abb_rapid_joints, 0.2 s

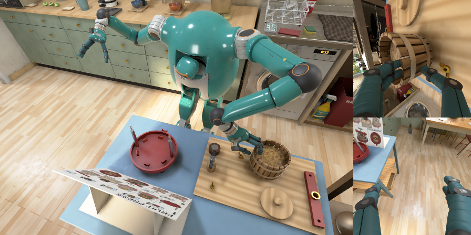R joints -19 49 74 130 -89 87 -110, 286 -516 1064, 75 11 -65, 27 -95 16, 126, tips 0 -75 146, 12 74 147, -12 74 147. L joints 98 70 -110 119 -107 100 -10, 362 407 875, -11 71 -69, 8 -69 -72, 36, tips 0 27 146, 12 -26 147, -12 -26 147. Torso joints 462. Base. Camera 893 357 1581, -58 -35 -73, -47 88 -5
T_ROB_R: MoveAbsJ [-19.0,49.3,73.7,129.8,-89.0,86.8,-109.6], vmax, fine, tool0;
T_ROB_R: g_MoveTo 126.1;
T_ROB_R: Set_thumb [0.0,-74.9,145.6];
T_ROB_R: Set_index [11.5,73.6,146.7];
T_ROB_R: Set_middle [-11.5,73.6,146.7];
T_ROB_L: MoveAbsJ [98.5,69.7,-110.3,119.2,-106.7,100.5,-9.7], vmax, fine, tool0;
T_ROB_L: g_MoveTo 36.0;
T_ROB_L: Set_thumb [0.0,27.2,145.6];
T_ROB_L: Set_index [11.5,-25.8,146.7];
T_ROB_L: Set_middle [-11.5,-25.8,146.7];
Set_torso [461.7];
Set_base [0.0,0.0,0.0];

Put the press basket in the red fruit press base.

T_ROB_L: g_MoveTo 26.4;
T_ROB_L: Set_thumb [0.0,22.3,145.6];
T_ROB_L: Set_index [11.5,-20.8,146.7];
T_ROB_L: Set_middle [-11.5,-20.8,146.7];
Set_base [0.0,0.1,0.0];
